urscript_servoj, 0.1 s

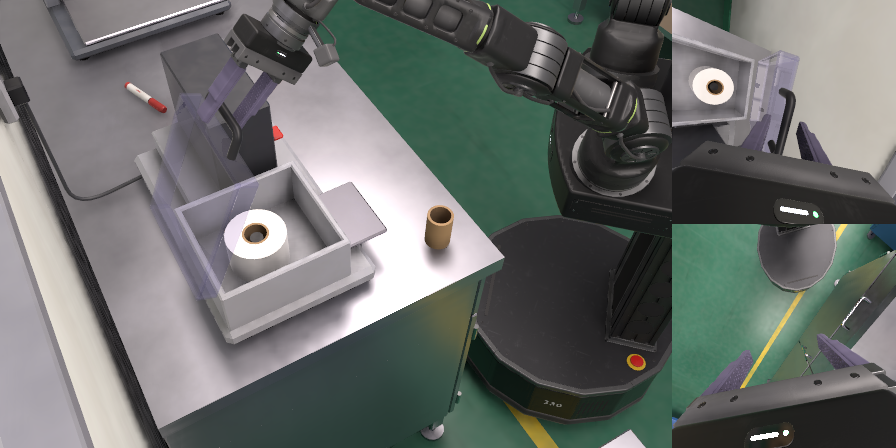R joints -86 14 -82 106 -7 74 6, 434 -198 218, 0 0 -100, 0 100 0, 110. L joints 18 36 30 27 -64 77 -61, 671 543 418, 50 50 -71, 50 50 71, 45. Torso joints 535. Camera 283 1223 1133, 19 -59 -79, -96 -28 -2
servoj([-1.4968, 0.2407, -1.4244, 1.8422, -0.1158, 1.2912, 0.1068]) # right
rq_move(0) # right
servoj([0.3121, 0.6328, 0.5214, 0.4681, -1.1248, 1.3408, -1.0729]) # left
rq_move(150) # left
set_torso([0.535])

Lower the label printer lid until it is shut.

servoj([-1.4954, 0.2415, -1.4234, 1.8418, -0.1151, 1.2916, 0.1062]) # right
servoj([0.3098, 0.6357, 0.5202, 0.4644, -1.1264, 1.3398, -1.0723]) # left
rq_move(222) # left
